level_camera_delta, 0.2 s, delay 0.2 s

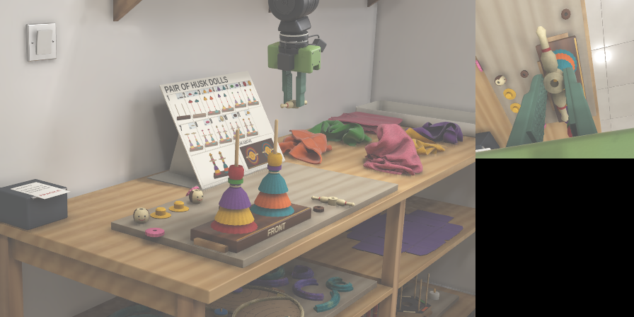R 138 312 1771, 6 99 11, 82 1 -57, 21. Camera 1389, 1 24 97, 100 -3 0

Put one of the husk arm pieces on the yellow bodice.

R462507457503501496493
